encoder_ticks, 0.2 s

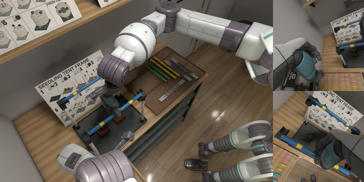R joints 99 36 -80 105 79 -100 113, 650 -49 323, -32 35 -88, 62 -63 -47, 9, tips 21 45 152, 33 74 154, 9 75 154. L joints 142 53 -123 112 85 -50 41, 697 199 437, 0 0 -100, -94 34 0, 36, tips 21 -30 154, 34 -86 155, 9 -86 154. Torso joints 535. Base. Camera 532 303 1003, 4 -57 -82, -100 -6 -1
3176,2456,1136,3241,2947,908,3334,9,21,45,152,33,74,154,9,75,154,3658,2651,646,3319,3019,1478,2516,36,21,-30,154,34,-86,155,9,-86,154,535,0,0,2048

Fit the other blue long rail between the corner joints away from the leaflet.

3172,2456,1134,3241,2943,911,3333,0,25,78,138,30,56,147,8,58,146,3658,2651,646,3319,3019,1478,2516,36,21,-29,154,34,-87,155,8,-86,154,535,0,0,2048
